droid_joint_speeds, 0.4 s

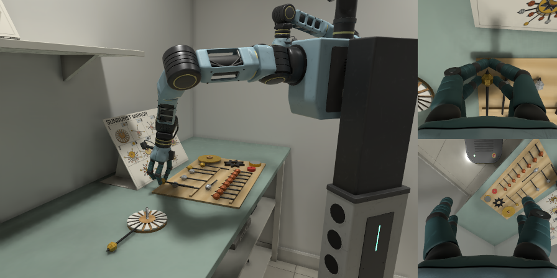R joints 113 10 -77 100 116 -102 5, 323 40 443, 0 0 -100, 0 100 0, 112, tips 19 -66 131, 19 66 131, -19 66 131, -19 -66 131. L joints 67 94 -106 100 -108 47 -26, 344 534 54, 12 13 -98, 74 -67 0, 0, tips 19 8 128, 19 -4 127, -19 -16 131, -19 16 131. Torso joints 764. Base. Camera -693 732 464, 91 -35 -24, -36 -93 1

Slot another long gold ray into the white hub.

[0.01, -0.01, 0.01, -0.02, 0.01, -0.01, -0.01, 0.00, 0.000, 0.000, 0.000, 0.000, 0.000, 0.000, 0.000, 0.000, 0.000, 0.000, 0.000, 0.000, 0.05, 0.24, -0.04, -0.51, 0.64, -0.11, -1.07, 0.92, 0.000, 0.025, 0.010, 0.000, -0.037, 0.016, 0.000, -0.037, 0.017, 0.000, 0.037, 0.017, -0.008, 0.000, 0.000, 0.000]
